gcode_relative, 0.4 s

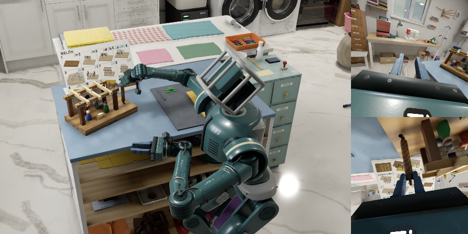R 446 -582 167, 40 -65 -64, 85 53 0, 19. L 455 13 186, 97 -26 0, -26 -97 -1, 30. Base. Camera 565 1356 1225, -17 -82 -55, -98 20 0

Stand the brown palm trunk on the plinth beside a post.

T1 G91 G1 X-5.8 Y1.0 Z-3.6 A-0.5 B0.2 C0.0 S0.0
